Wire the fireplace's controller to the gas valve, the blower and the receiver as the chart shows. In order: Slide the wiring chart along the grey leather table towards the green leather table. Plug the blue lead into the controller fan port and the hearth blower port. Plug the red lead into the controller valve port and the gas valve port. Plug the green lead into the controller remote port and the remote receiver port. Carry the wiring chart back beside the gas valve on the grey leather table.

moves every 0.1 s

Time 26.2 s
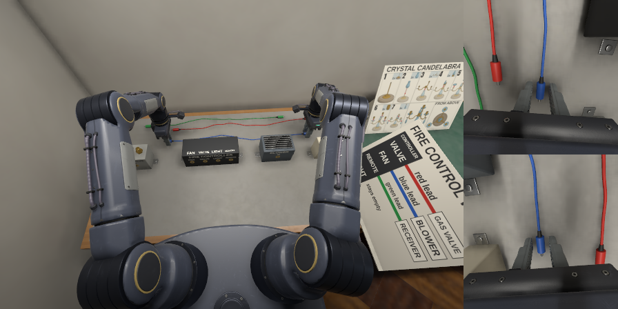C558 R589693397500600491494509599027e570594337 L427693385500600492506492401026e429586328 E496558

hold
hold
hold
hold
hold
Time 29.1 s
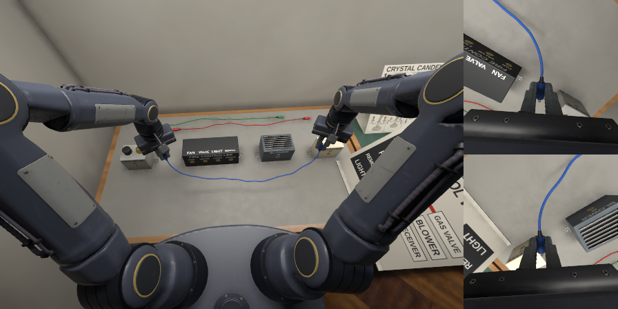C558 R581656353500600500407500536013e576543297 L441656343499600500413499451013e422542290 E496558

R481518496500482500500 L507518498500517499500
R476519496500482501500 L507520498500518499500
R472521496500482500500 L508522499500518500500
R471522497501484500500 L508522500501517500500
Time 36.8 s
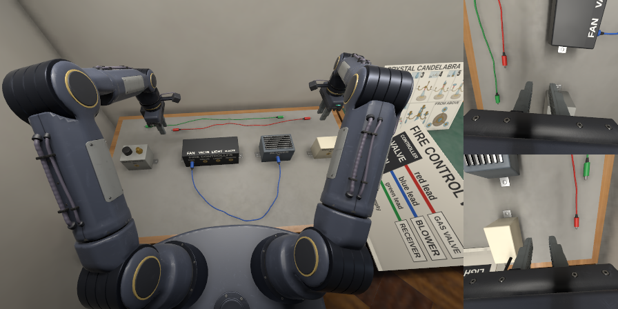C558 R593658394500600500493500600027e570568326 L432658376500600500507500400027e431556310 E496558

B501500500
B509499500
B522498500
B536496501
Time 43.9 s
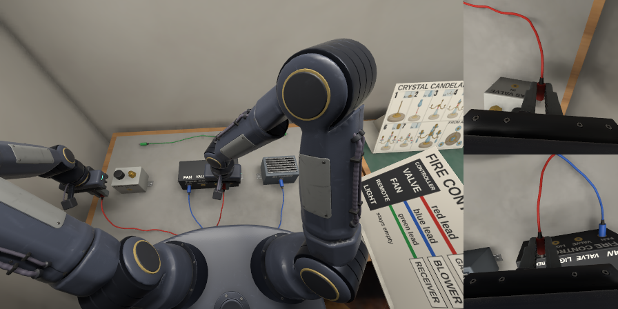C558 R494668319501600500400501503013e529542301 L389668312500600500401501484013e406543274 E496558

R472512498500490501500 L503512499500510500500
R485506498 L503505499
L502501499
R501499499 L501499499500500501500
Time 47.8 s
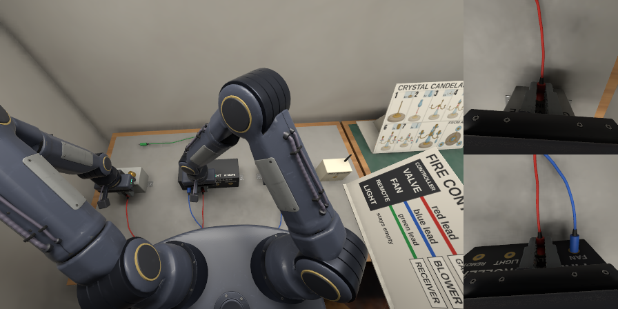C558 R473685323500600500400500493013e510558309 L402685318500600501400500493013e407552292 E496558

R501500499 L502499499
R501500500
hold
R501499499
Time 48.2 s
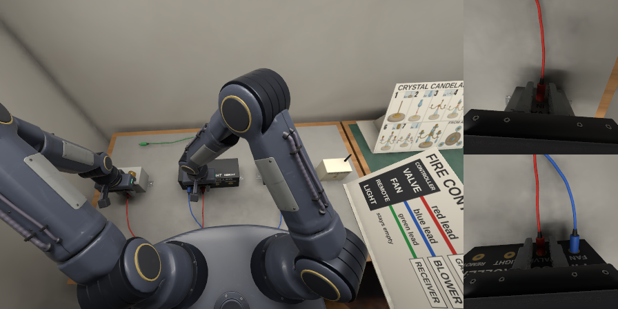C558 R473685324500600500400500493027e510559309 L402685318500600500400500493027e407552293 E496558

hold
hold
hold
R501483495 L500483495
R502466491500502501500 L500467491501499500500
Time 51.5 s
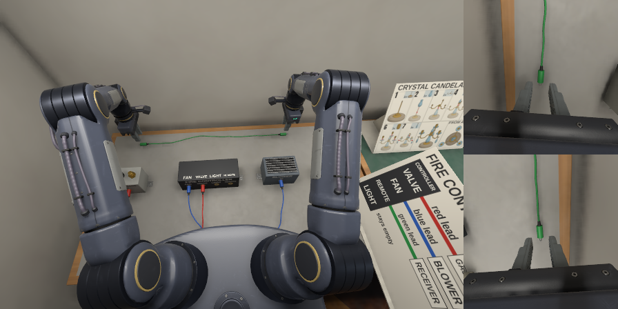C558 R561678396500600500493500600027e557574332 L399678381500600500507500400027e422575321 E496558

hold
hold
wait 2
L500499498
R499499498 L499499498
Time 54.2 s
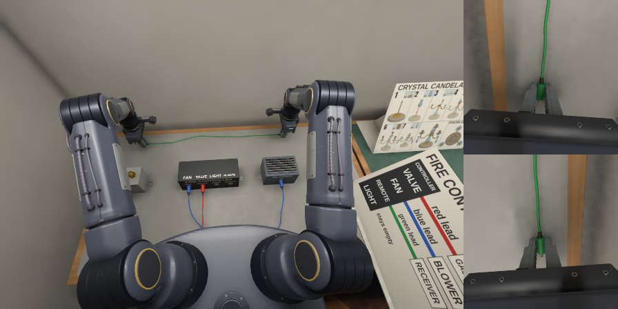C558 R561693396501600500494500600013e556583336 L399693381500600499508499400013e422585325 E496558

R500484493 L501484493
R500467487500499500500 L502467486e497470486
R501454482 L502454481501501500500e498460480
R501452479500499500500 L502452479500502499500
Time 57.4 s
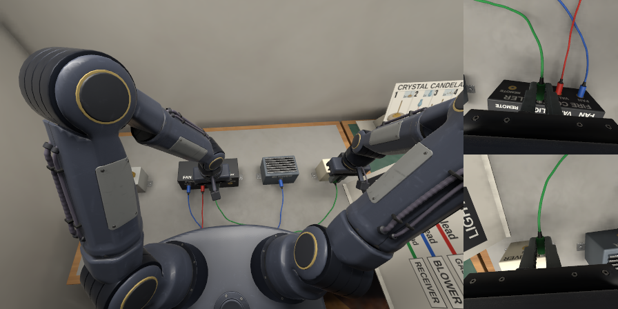C558 R593670326500600500400500499013e582542290 L484670319499600500401499488013e455542297 E496558

R490507498500494501500 L508507499500506499500
hold
hold
hold
hold
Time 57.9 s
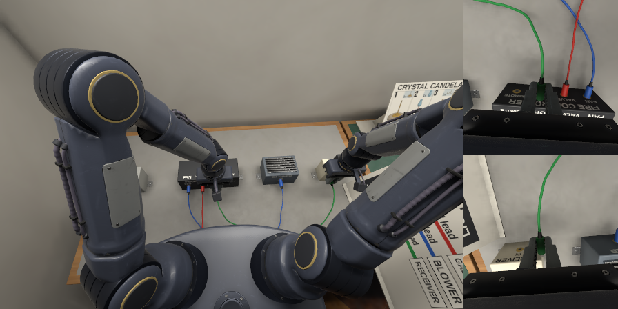C558 R591672326499600500400499494013e583543292 L486672319500600500400500493013e457543299 E496558

hold
hold
L498500500
hold
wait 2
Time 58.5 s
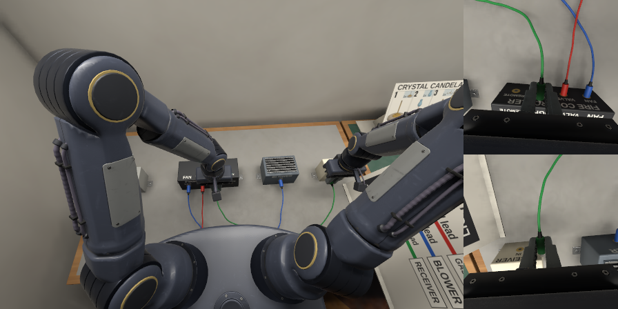C558 R591672326499600500400499494013e583543292 L486672319500600500400500493013e457543299 E496558

R512507500 L512507499
R524515502500499499500 L524516500
R529520503 L529520502
R525521503 L526520502
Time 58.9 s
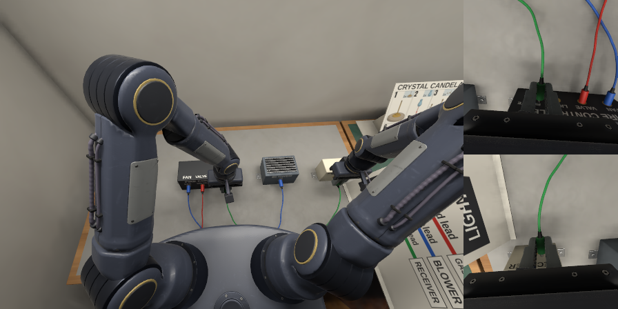C558 R601679327500600500400500493013e587548296 L496679320499600500400499493013e466548302 E496558

R515520503 L516520502
R505516504 L505517504
R500509507501500499500 L499510507501501500500
R498502510502500500500 L498503510502501500500
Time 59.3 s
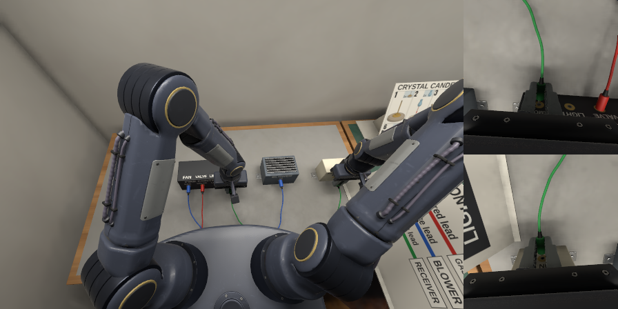C558 R603685330500600501400500493013e591554301 L499685322499600501400499494013e473554306 E496558

R498499510 L499499511
R499499511501500500500 L498499511
R499499514502500499500 L498499514502500500500
R499499516 L498500517
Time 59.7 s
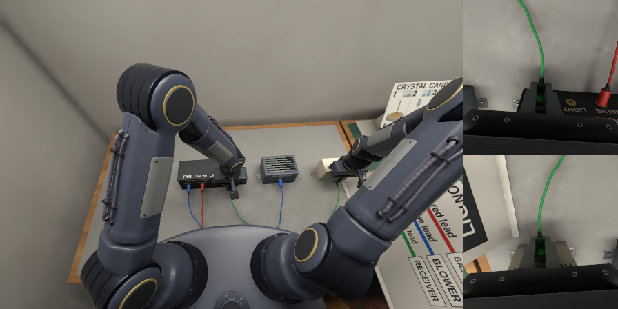C558 R603685334500600501400500493013e591555304 L498685326499600500400499494013e471555309 E496558

R499499515 L499500516
R499499512503500500500 L499499512503499499500
hold
hold
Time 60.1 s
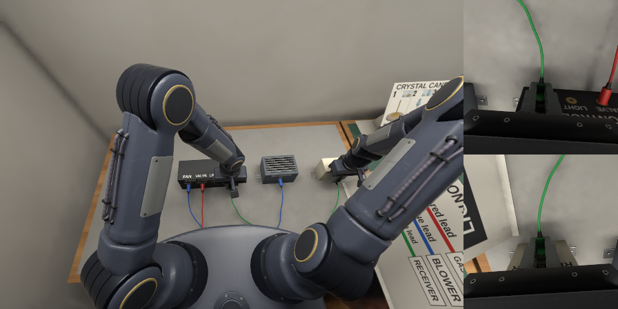C558 R603685334500600500400500493013e591555305 L498685327499600500400499494013e471555310 E496558

R500499504502500499500 L499499504501500500500
R500499497500500499500 L500499497500500500500
R500499496 L500499495e499498499
Le498500501
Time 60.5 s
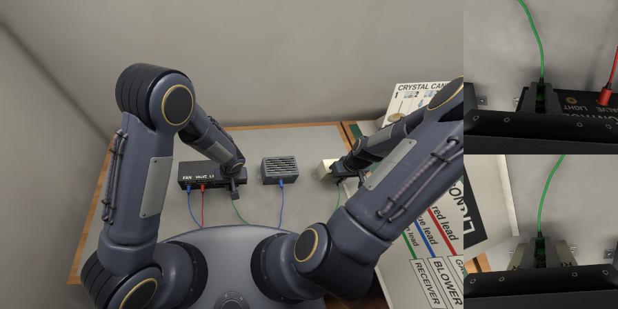C558 R603685332500600500400500493013e591555302 L499685325499600500400499494013e471555308 E496558

L499499496
hold
hold
R499499499500500500514 L499499497499500500514
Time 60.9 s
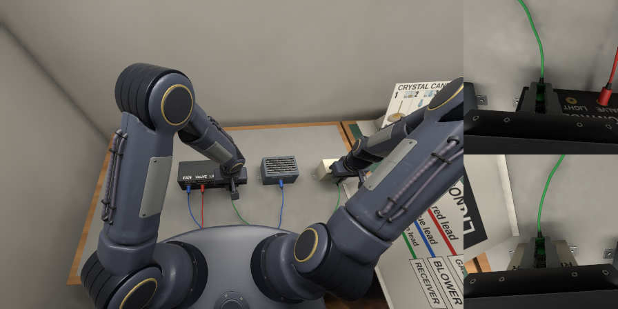C558 R603685332500600500400500493013e591554302 L499685325499600501400499493013e471555308 E496558

R499499500 L499499498
hold
L499500498
L499500499
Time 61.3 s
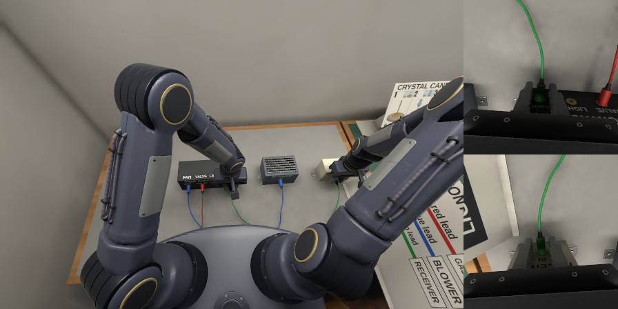C558 R603685333500600500400500493027e591555302 L499685325499600500400499493027e470555309 E496558

hold
hold
hold
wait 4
R499484495500500500513 L499483495
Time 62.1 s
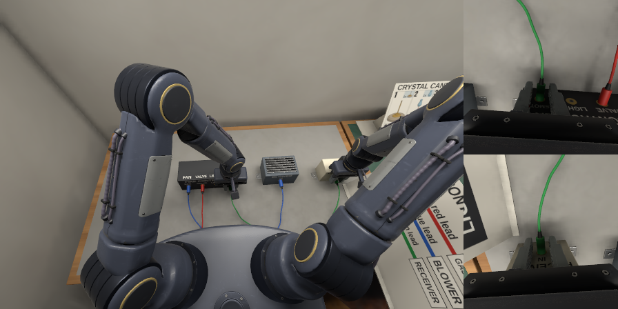C558 R603684332500600500400500493027e591555302 L498684324499600499400499493027e470555308 E496558

R500468492 L498465491
R503457493501500501500 L493453492
R507453497503501503500 L486450498
R511452503504501505500 L478451505
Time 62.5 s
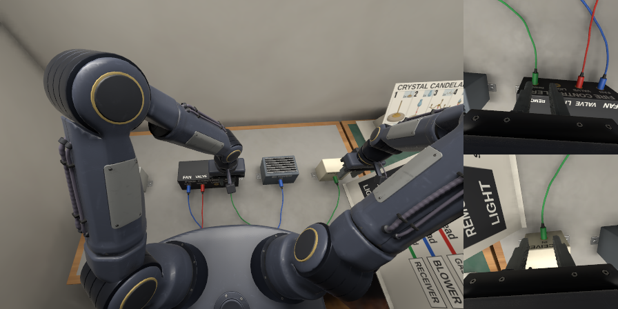C558 R605668331498600502400499494040e588545289 L496667323500600500400500493027e459544299 E496558

R513452507505501506500 L472454509
R514454509505502506500 L467459513
R515453510506502507500 L462463516500500500500
R515454510506501507500 L458471516
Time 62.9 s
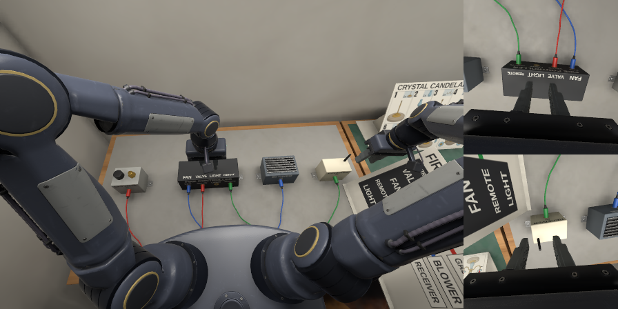C558 R612645335488599511401488496040e587539277 L480647329500600500400500494027e441537288 E496558

R516453509506502506500 L454476518
R518453508506502507500 L450481520
R520456506506502507500 L450485520
R525460501507502508500 L449486520
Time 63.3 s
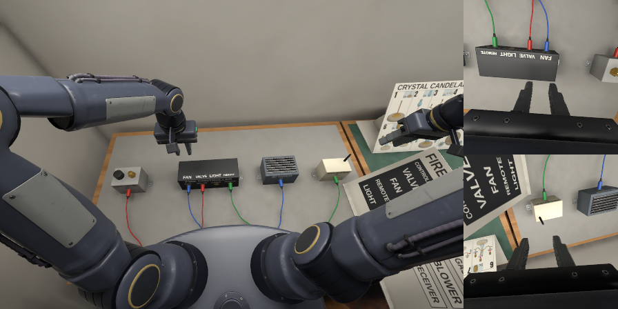C558 R621625339478595521402478497040e586538273 L458639338500600500400500494027e430536281 E496558

R529466495507502508500 L450487520
R534474487507502508500 L451487519
R538482481507502507500 L450487520
R540490476506502507500 L449487520
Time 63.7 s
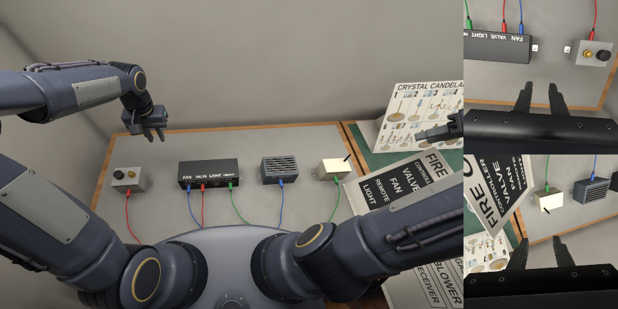C558 R637615333468589531406467497040e591541273 L437633348500600500400500494027e424537280 E496558

R539496474506502507500 L450487519
R541499472506502507500 L449487520
R539500473506501507500 L451487520
R537503474506502507500 L451487520
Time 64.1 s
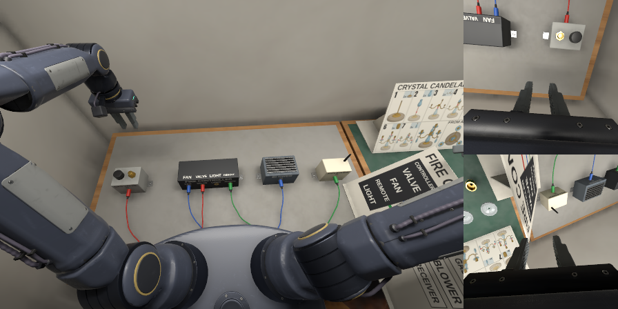C558 R652614323460583539409458495040e603550276 L417628355500600500400500494027e419540283 E496558

R534506475506502506500 L452487519
R525512482506502505500 L459489515
R515516489505502505500 L469492511
R506511495 L483496506
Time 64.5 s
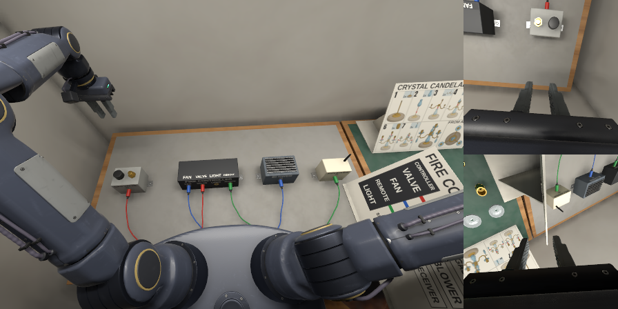C558 R664620315454575547413450494040e615562274 L399623363500600500400500493027e415544289 E496558

L494499502
hold
hold
hold
hold
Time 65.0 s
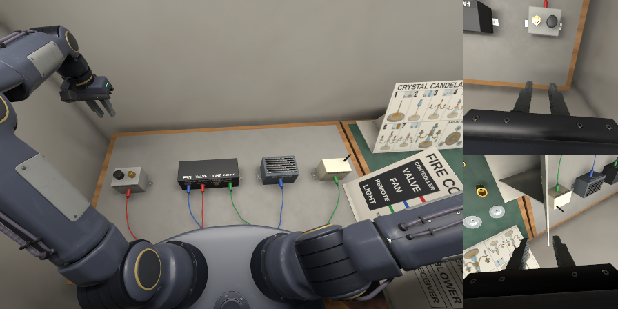C558 R664620315454575547413450494040e615563274 L398623363499600500400499493027e415545289 E496558

B496501500
B485502500
B470504500
B456506500
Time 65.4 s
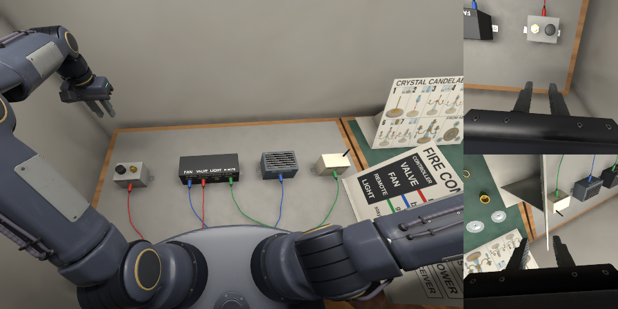C558 R664621314454575547413450494040e615563274 L398623362499600499400499494027e415544290 E496558

B448507499
B445508499
L499500500 B450507500
B459506500
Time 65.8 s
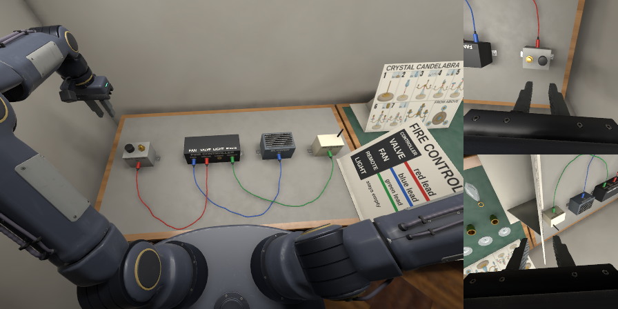C558 R664620315454575547413451494040e616563277 L398623364499600500400499493027e415545293 E496558

B471504500
B486502500
hold
hold
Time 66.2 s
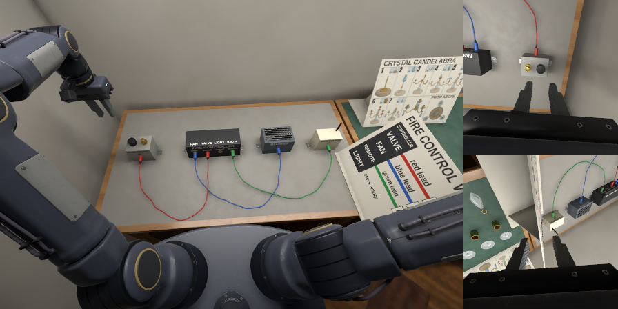C558 R664620315454575547413450494040e615563274 L398623364499600500400499493027e415545289 E496558

hold
hold
hold
hold
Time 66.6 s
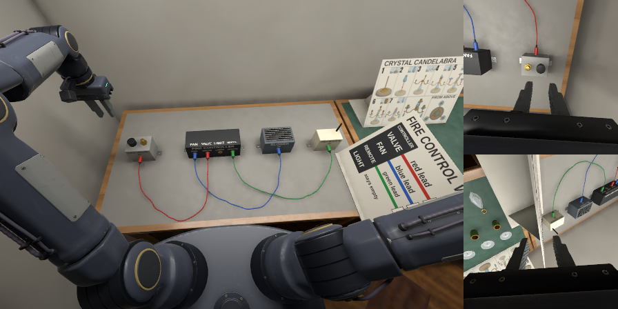C558 R664620315454575547413450494040e615563274 L398623363499600500400499493027e415545289 E496558

hold
R494510506
R490520513500499500500
R487522515
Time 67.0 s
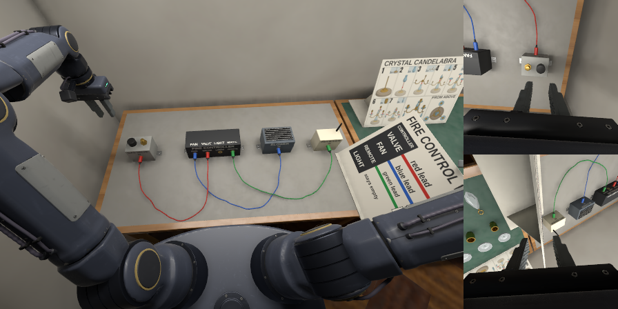C558 R662626319453575547413450494040e615563275 L398623363499600500400499493027e415545289 E496558

R487520513
R487518511
R489516509
R493508505
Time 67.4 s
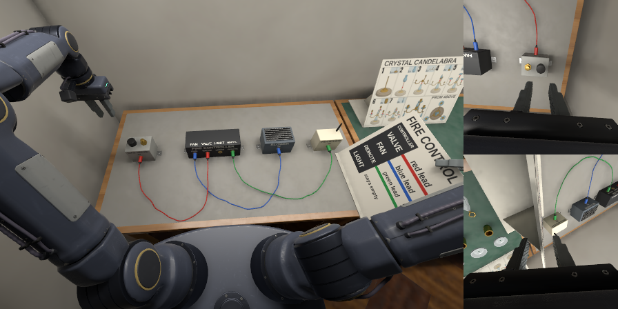C558 R657634324453575547414450494040e614562277 L398623363499600500400499493027e415545289 E496558

hold
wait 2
R499499499500500500460
hold
hold
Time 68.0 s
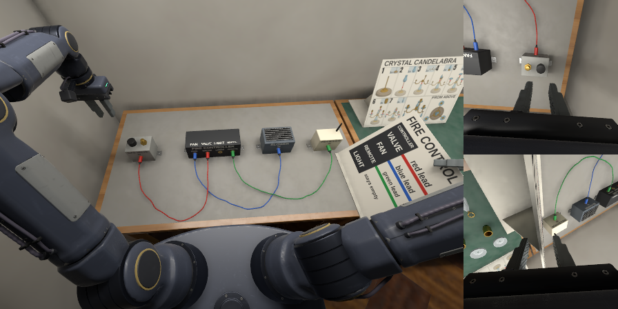C558 R656634324453575547413450494036e613562277 L398623363499600500400499493027e415545289 E496558

hold
hold
hold
hold
hold
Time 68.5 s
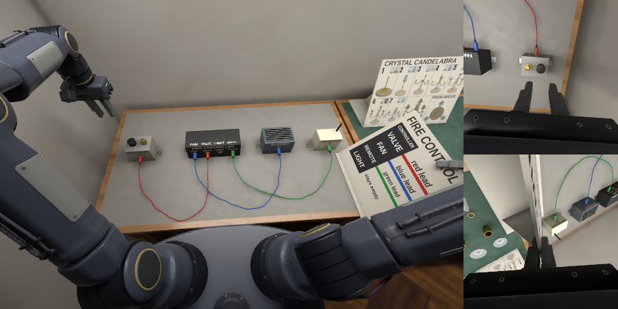C558 R656634324453575546414450494003e613562277 L398623363499600500400499493027e415545289 E496558

R500484495
R498470490501499500500
R487467484501495500500
R473475480500490500500
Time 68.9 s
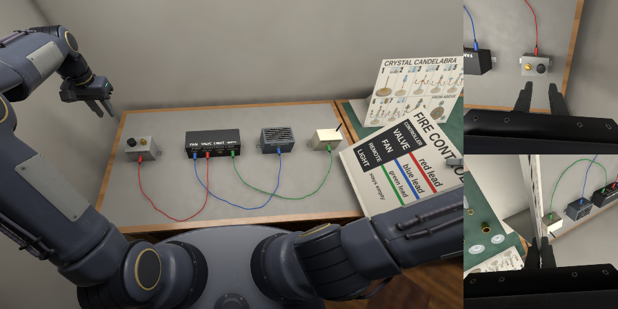C558 R654625320452575545413451491003e610557275 L398623363499600500400499493027e415545289 E496558

R461485481500485501500
R453493485500482501500
R449498491500481501500
R448498496500481501500
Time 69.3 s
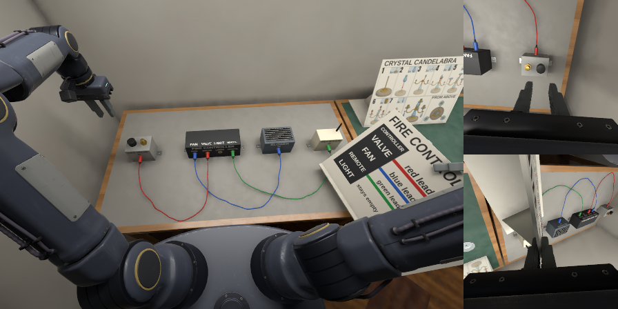C558 R636622314443576532418451470003e601547272 L398623363499600500400499493027e415545289 E496558

R448498501500481501500
R447498504500481501500
R448498505500481501500
R448499506500481501500
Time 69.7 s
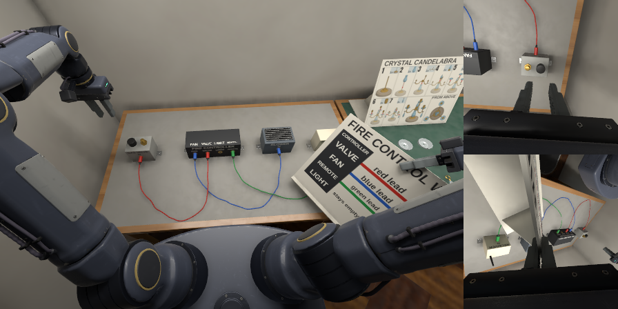C558 R613622315436576513431451448003e592541270 L398623363499600500400499493027e415545289 E496558

R446499509500481501500
R447498512500482501500
R447498514500482501500
R448498514500482501500
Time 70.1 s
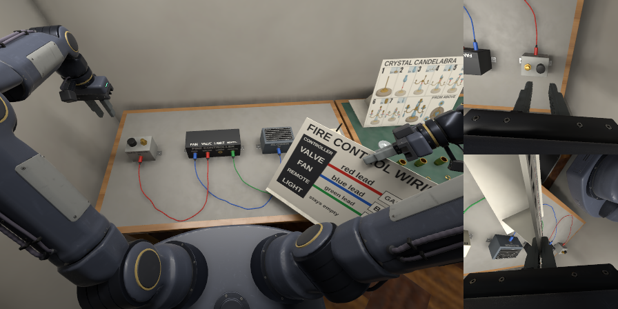C558 R590622321435576495448450430003e587538270 L398623363499600500400499493027e415545289 E496558

R449498515500483501500
R450498517500484501500
R450498518500483501500
R451499519500484501500
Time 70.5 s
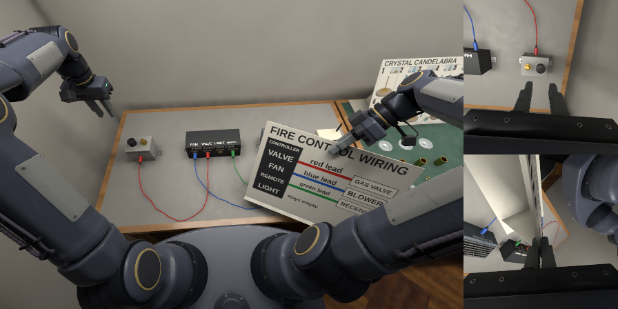C558 R570622327438576479466450420003e587539276 L398623363499600500400499493027e415545289 E496558

R451499518500484501500
R450498517500484501500
R448498513500483501500
R449499508500484501500
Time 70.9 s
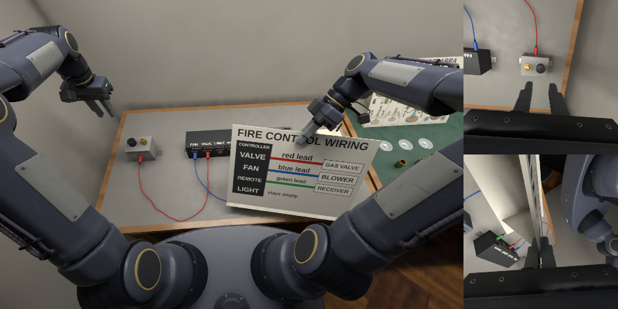C558 R546622336446576463490450414003e586543288 L398623363499600500400499493027e416545289 E496558

R446499503500486501500
R446498501500489501500
R447498498499494501500
R446499496499498500500
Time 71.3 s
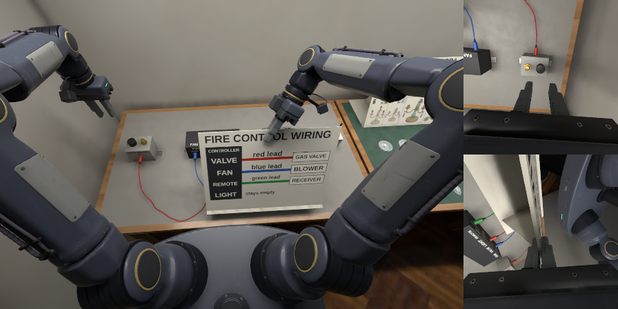C558 R522622337453575454506450413003e580546299 L399623363499600500400499493027e416544289 E496558

R445499495500499500500
R445498495
R446498495
R446499495
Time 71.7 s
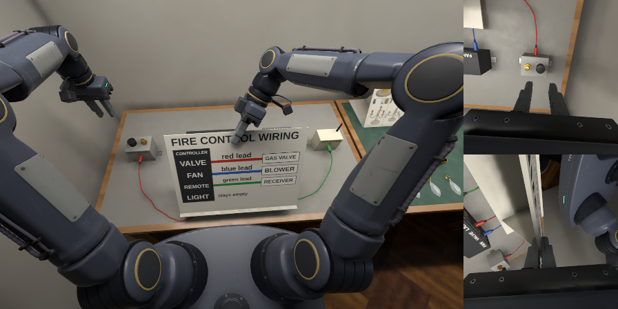C558 R501622335454576454506451413003e571547306 L399623363499600500400499493027e416544289 E496558

R445499495
R447498496
R446498495
R446498495
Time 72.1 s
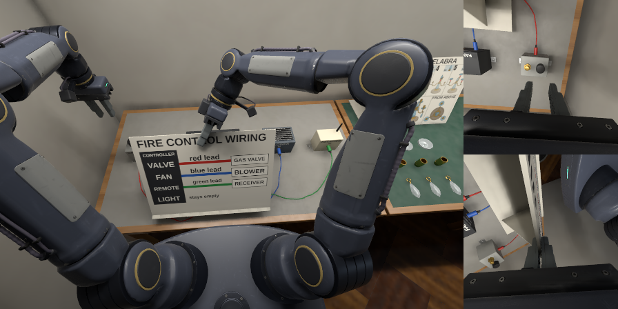C558 R474622333454575454506451413003e558550314 L399623363499600500400499493027e416544289 E496558

R446499495
R447499496
R448499496
R446498496
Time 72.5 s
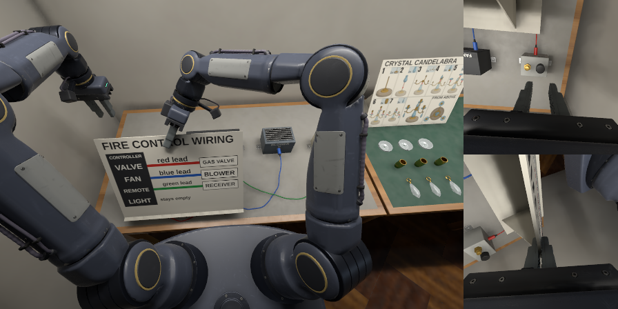C558 R449622332454575453506450413003e541555319 L399623363500600500400500493027e416544289 E496558

R446498496
R448500496
R462510497
R476518501
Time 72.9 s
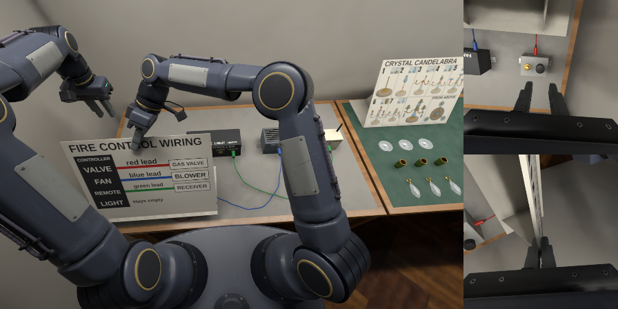C558 R428624330454576454506451413003e523563321 L399623363500600500400500493027e416544289 E496558

R490518509
R498514514
R501512512
R501512507
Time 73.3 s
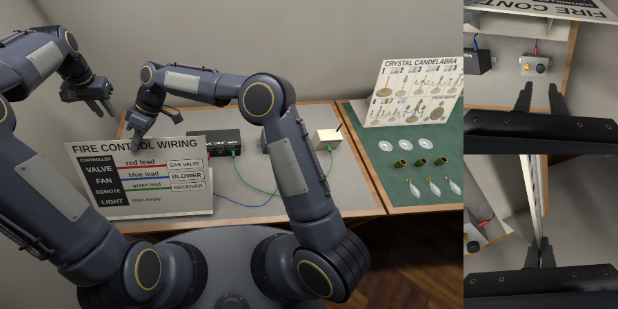C558 R424631335454575453506449414003e518570323 L399623363500600500400500493027e416544289 E496558

R501508503
hold
hold
hold
R501501500501499501539
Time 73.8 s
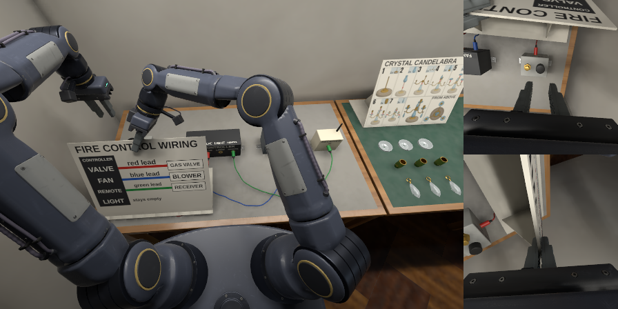C558 R424633336454575453505450414003e517571324 L399623363500600500400500493027e416545289 E496558

hold
hold
hold
hold
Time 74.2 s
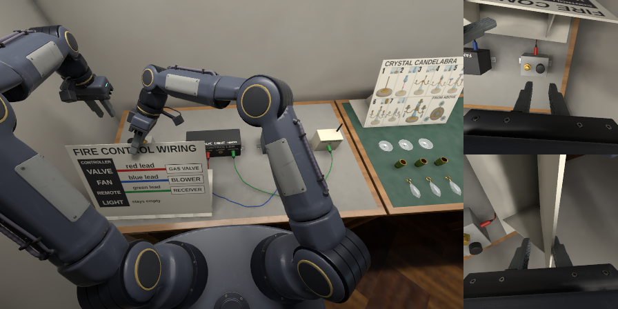C558 R424633336454575453506450414041e517571324 L399623363500600500400500493027e416545289 E496558

hold
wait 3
R502499499
R503499499
R503499499
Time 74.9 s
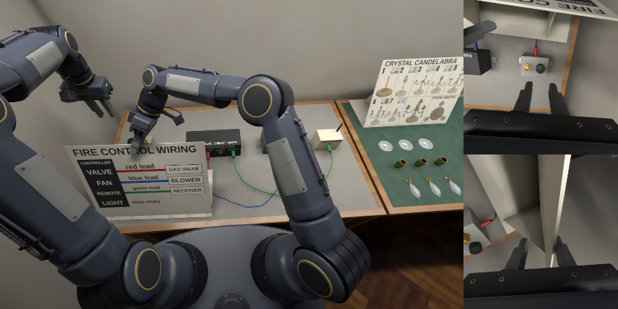C558 R425633336453575453507450413042e518571324 L399623363500600500400500493027e416544289 E496558

hold
hold
R508490505
R515479512
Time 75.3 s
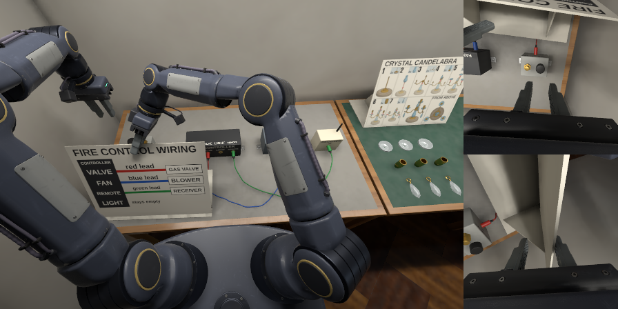C558 R426632337453575453507450413042e519570324 L399623363500600500400500493027e416544289 E496558

R519471516501500500500
R519466515502500500500
R516462508506500501500
R511462499510500501500
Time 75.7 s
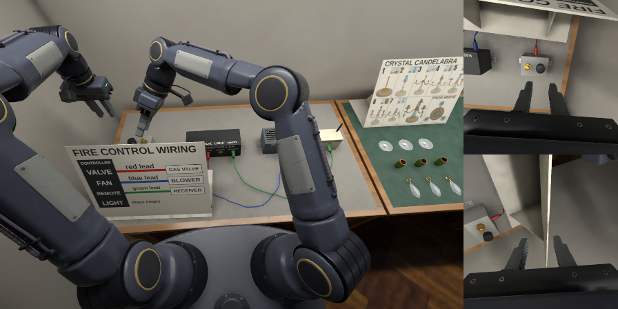C558 R433618343453577457507454411042e524565322 L399623363500600500400500493027e416544288 E496558

R506467494511499501500
R502477493509499500500
R501488496505500500500
hold
